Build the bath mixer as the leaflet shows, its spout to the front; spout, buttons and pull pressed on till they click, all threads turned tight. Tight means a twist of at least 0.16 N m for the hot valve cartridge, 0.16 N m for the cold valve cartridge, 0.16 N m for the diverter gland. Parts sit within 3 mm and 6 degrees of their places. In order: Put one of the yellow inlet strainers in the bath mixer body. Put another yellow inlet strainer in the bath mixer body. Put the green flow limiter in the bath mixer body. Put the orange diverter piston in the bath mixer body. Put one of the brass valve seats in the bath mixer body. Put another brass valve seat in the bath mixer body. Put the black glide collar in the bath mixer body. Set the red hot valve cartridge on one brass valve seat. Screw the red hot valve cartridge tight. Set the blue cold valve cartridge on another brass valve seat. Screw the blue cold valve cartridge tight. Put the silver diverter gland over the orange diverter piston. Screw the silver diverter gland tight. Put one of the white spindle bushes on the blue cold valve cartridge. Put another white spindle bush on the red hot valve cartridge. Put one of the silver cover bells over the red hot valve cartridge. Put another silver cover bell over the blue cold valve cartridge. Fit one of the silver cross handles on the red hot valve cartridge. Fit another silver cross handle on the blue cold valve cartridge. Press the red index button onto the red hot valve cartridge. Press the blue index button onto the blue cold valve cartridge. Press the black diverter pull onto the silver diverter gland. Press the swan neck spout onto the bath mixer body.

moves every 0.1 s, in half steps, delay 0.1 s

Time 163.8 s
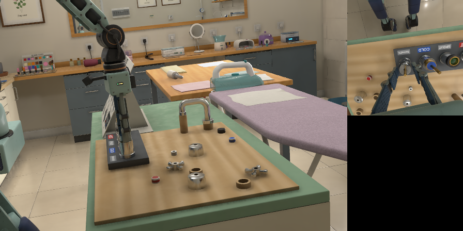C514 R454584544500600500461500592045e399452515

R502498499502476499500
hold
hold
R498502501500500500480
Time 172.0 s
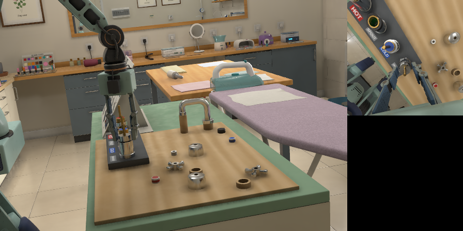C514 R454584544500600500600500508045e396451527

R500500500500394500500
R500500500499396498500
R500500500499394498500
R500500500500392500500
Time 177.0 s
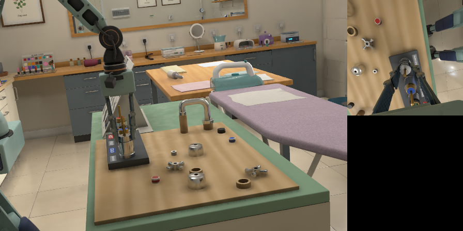C514 R454584544500600500400500500035e394451535

R502500499500606500500
R502500499500606500500
R502500499499604498500
R502498499499598498500
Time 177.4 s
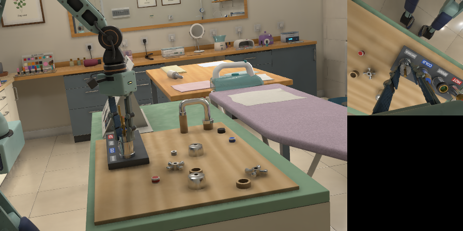C514 R454584544500600500430500572033e393451538

R502500499500560500500
hold
R502500499500504500500
hold
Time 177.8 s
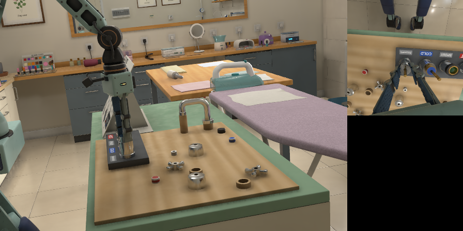C514 R454584544500600500452500587033e393451540

R502500499500502500500
R502500499500514500500
R502500499500524500500
R502498499500520500500
hold
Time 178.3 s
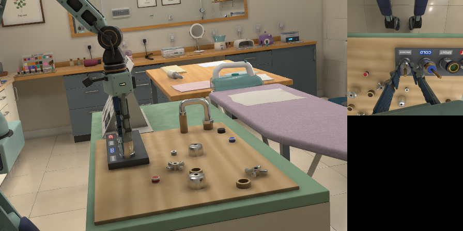C514 R454584544500600500460500592034e393451540

hold
R499500498499504498513
hold
hold
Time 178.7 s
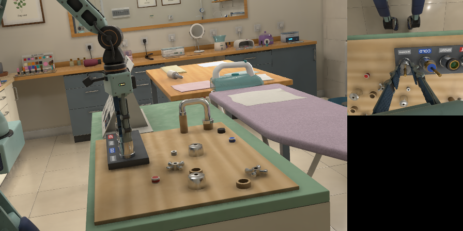C514 R454584544501600500462500593036e393451540

R500500500
hold
hold
R500478500500484500491
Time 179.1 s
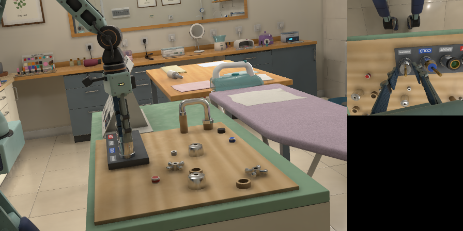C514 R454584544501600500463500593047e393451540

R503456501500462500500
R514434504498432501500
R529428507498404501500
R552446512498392501500
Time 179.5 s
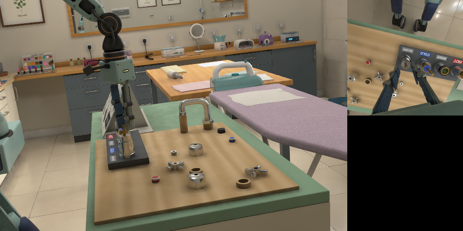C514 R458571545501600500424501565038e387449535

R572474517498388501500
R581510521499388503500
R581536521500388500500
R573556516500388500500
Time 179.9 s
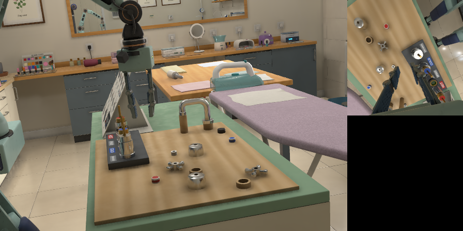C514 R474571549500600500401500488038e400454538

R565566514499388498500
R556574514499388498500
R546576513502392499500
R533568509502408499500
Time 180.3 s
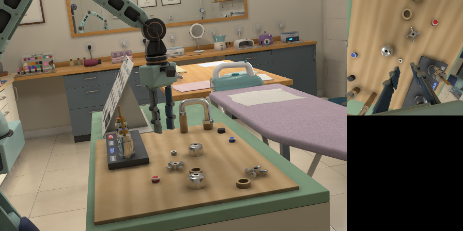C514 R486586552499600500442499419038e417464538

R521558504501428497500
R508540502501458497500
R503526501502482499500
R502512499
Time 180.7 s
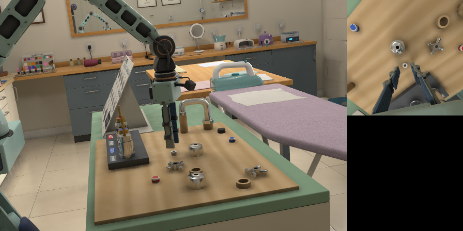C514 R489596552499600500474500403038e424469536

R500504500499500498500
hold
hold
hold
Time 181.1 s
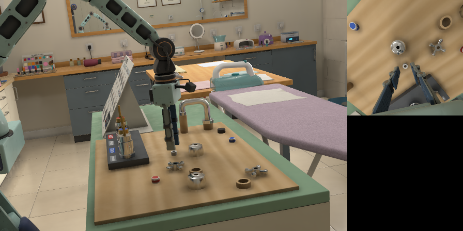C514 R489596552500600500474500403038e424469536

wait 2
R500510500
R502522499
R502528499
R500524500
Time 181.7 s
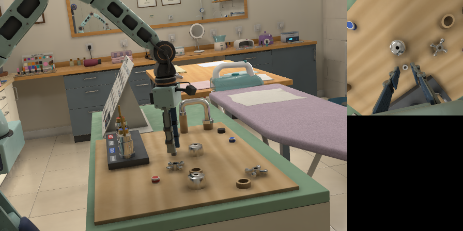C514 R489600552500600500474500403038e425471537

R500512500
hold
R499500498
R499500498500500500471
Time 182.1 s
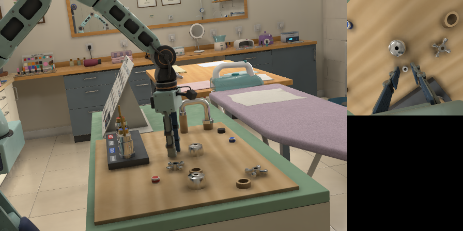C514 R489602552500600500474500403038e426472537

R500500500
hold
hold
hold
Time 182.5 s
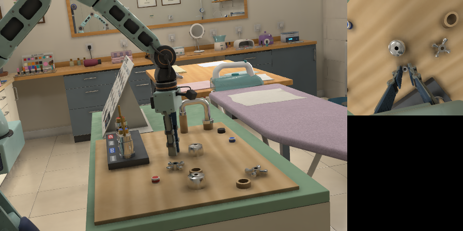C514 R489602552500600500474500403017e426472537

hold
hold
hold
R494480501
R484458504
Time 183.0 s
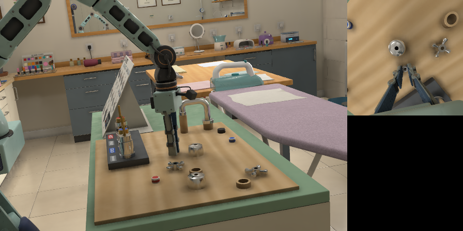C514 R489602552500600500474500403017e425471537

R465436511
R450426517
R439422518
R434424521
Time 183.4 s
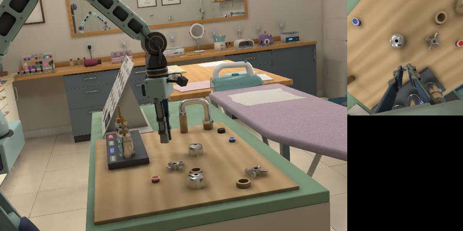C514 R480587555501600500474500403017e412460536

R431430520
R429432521
R426436523
R424442524
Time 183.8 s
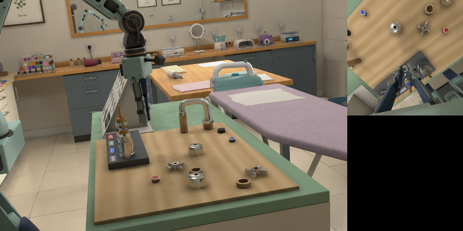C514 R466572559501600500474500403017e395451534

R432460522
R445480517
R467500511
R485512506
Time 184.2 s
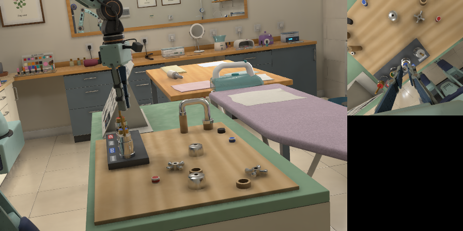C514 R452565563501600500474500403017e384447532

R497512502501500502500
hold
hold
hold
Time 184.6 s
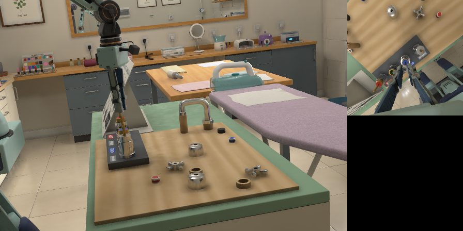C514 R451567564500600500474500403017e385448532

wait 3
R500508500
R502516499
R502518499
R500514500
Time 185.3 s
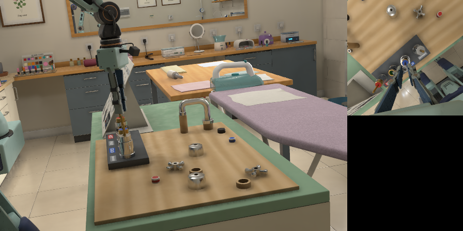C514 R451569563500600500474500403017e387448533

R500508500
R500504500
hold
hold
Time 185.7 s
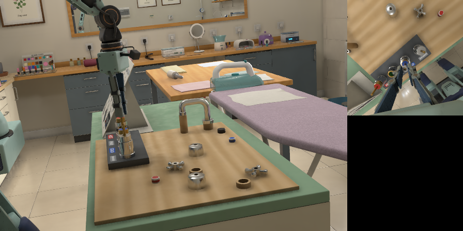C514 R451570563500600500474500403017e387448533

R500516500
R500534500
R500540500
R500536500
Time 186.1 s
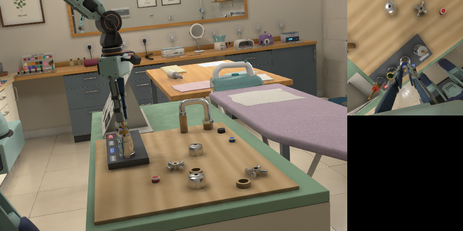C514 R451576563500600500474500403017e391450534

R500528500
R500516500
hold
R500502500
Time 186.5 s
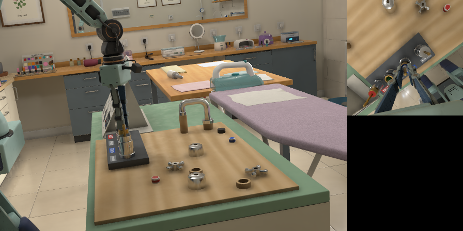C514 R451580563500600500474500403017e393451535

hold
R500500500
R500500500500500500513
hold
hold
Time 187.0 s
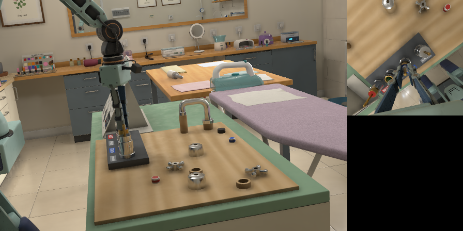C514 R451580563500600500474500403024e393451535

hold
hold
hold
R500478500500502500508
R501452502500506500500
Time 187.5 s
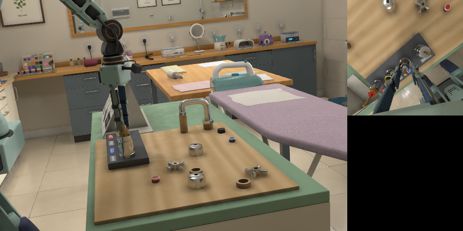C514 R451580563500600500474500403030e392450535

R504426516500512500500
R510418534500516500500
R518430561500518500500
R526452584501520502500
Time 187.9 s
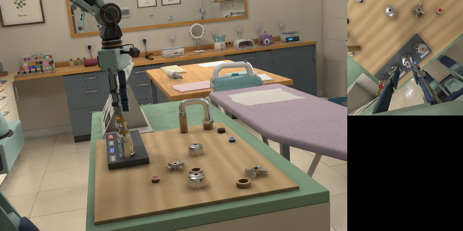C514 R453564568501600500465500406038e386448534

R535480595499520503500
R540500597500520500500
R546514595500520500500e563536547
R551522591502520499500
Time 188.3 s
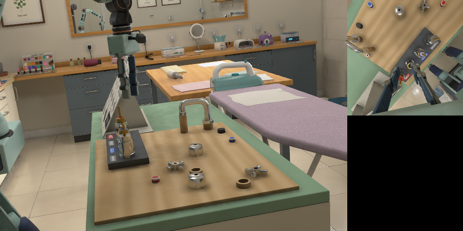C514 R460561588500600500451500413038e398454544

R559532581502520499500
R564538574502520499500
R568546565502518499500
R572552558502518499500
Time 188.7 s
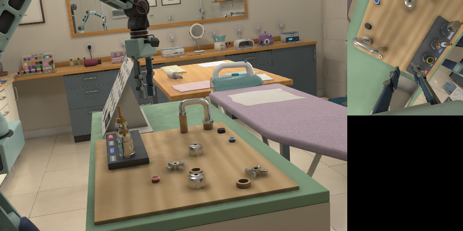C514 R473567606499600499439499421038e412467557

R573556553503520496500
R572562547503520496500
R570570539501520497500
R564576533501518497500
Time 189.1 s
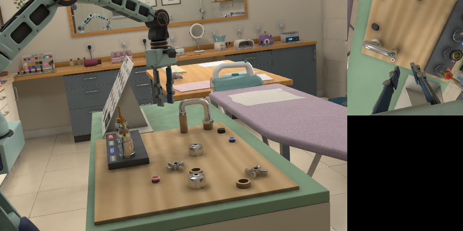C514 R488580617499600499428499431038e424486567

R547572526503516496500
R529562516503512498500
R516542507
R508528502
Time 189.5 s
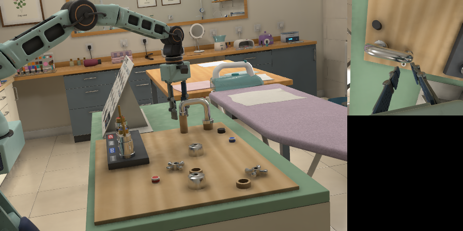C514 R497594622499600500421499439038e430500571

R503512501
R500504500499500498500
hold
R500500500
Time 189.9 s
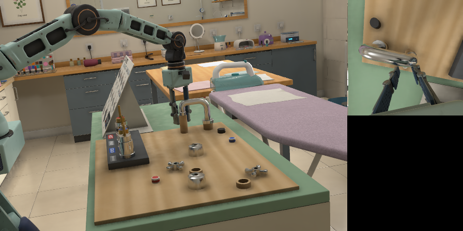C514 R497596622500600500421500439038e430500572

hold
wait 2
R502500499
hold
hold
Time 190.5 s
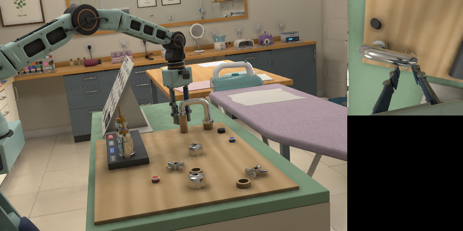C514 R498596622500600500421500439038e430500572

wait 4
R500510500
R499522498
R499526498
R500524500
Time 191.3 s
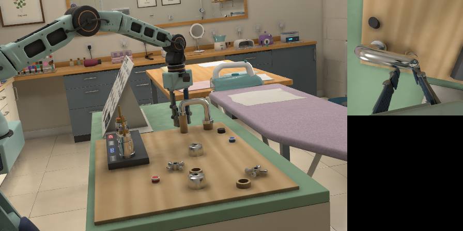C514 R498600621500600500421500439038e431502572

R500514500
hold
hold
R500500500500500500471
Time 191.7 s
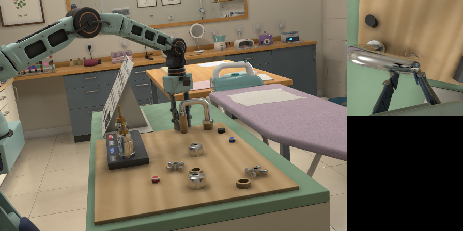C514 R498602621500600500421500439038e431502572

hold
hold
hold
hold
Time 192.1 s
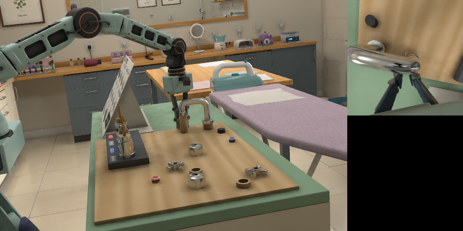C514 R498602621500600500421500439017e431503572

hold
hold
hold
R500478500
R498454501500498500500
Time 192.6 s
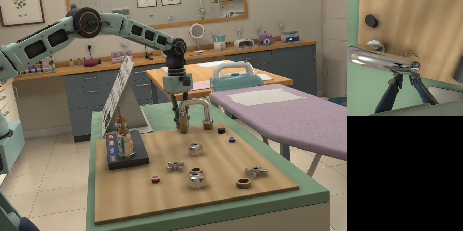C514 R498601621500600500421500439017e431502572

R492428498500490500500
R483414494500480500500
R468410488500474500500
R451418482498474501500
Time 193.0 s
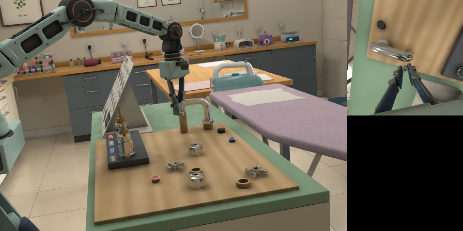C514 R494583620501600501429501429017e426489569

R437432478499474503500
R426442475499474503500
R420454471498474501500
R413462471498472501500
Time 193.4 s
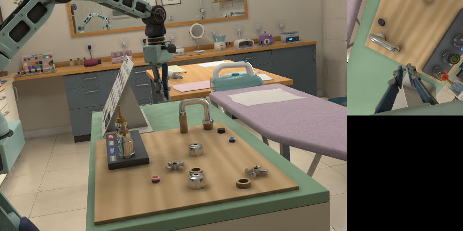C514 R479570615501600501444501417017e414471561

R410472470499472503500
R409478468499474503500
R406486468499474503500
R407492469498474501500
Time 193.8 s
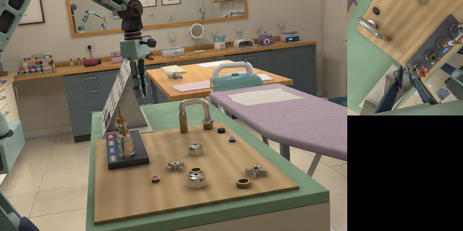C514 R459565608501600501462501407017e401458552

R424500474498478501500
R440504479499484503500
R463508486499492503500
R480508493
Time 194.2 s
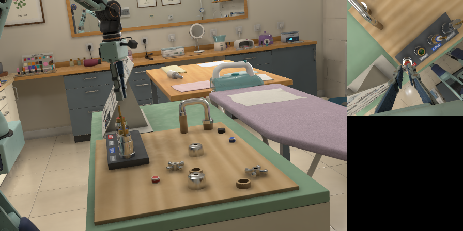C514 R446566603500600501474501403017e393453547

R492506498
hold
hold
hold
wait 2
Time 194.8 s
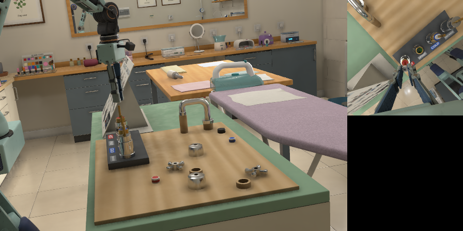C514 R445567602500600500474500403017e393453546

hold
R500508500
R498514501
R498518501
R500516500
hold
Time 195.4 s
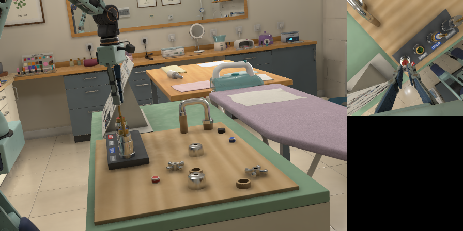C514 R444569603500600500474500403017e394454548

hold
R500500500
hold
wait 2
R500518500
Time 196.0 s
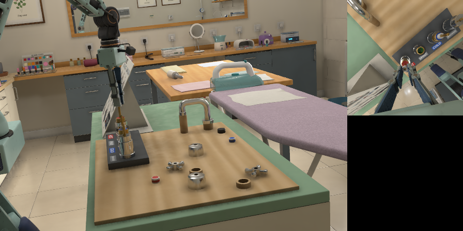C514 R444570603500600500474500403017e394454548

R500534500
R500542500
R500538500e520510507
R500526500
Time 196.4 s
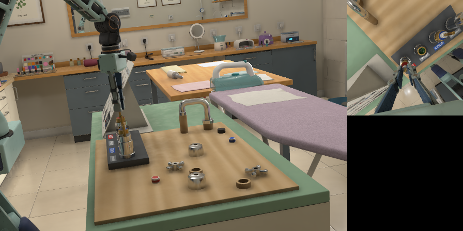C514 R444577603500600500474500403017e397456550

R500516500
hold
hold
hold
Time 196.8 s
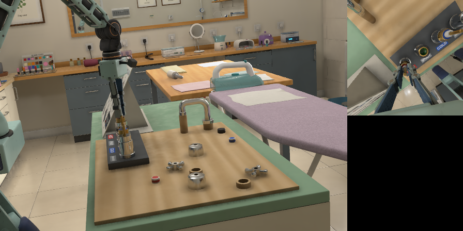C514 R444580603500600500474500403017e398456550

R500500500500500500513
R500500500
hold
hold
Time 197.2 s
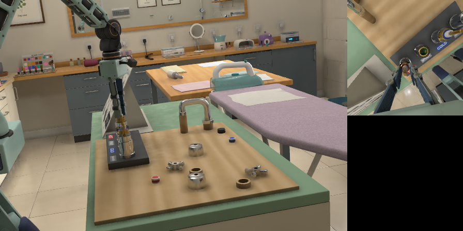C514 R444580603500600500474500403030e398456550

hold
hold
R500476500500500500536
R503450496
R516426484
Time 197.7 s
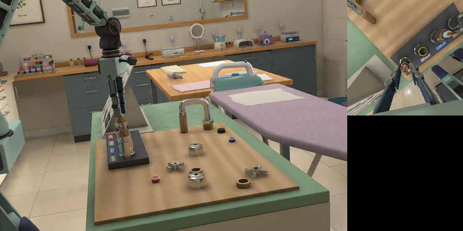C514 R445575602500600500474500403037e396455548

R535422469
R559444449
R575474433
R583504426
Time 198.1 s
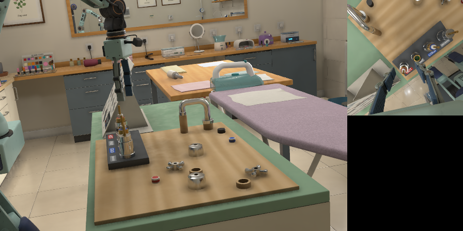C514 R456563592500600501474501403066e395453542

R586518424
R583530426
R581536427
R579540428
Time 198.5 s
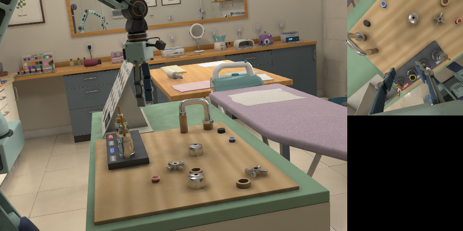C514 R474568577499600501474500403066e406457540

R581544427
R577546432499500498500
R574548436
R575554433
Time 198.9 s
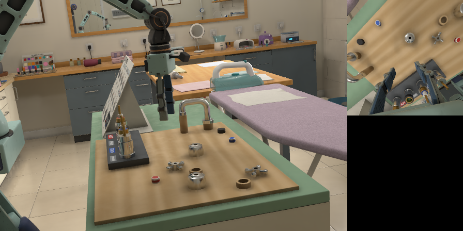C514 R491578562499600500474500403066e419465537

R573556434
R559548446
R545538461
R528528475
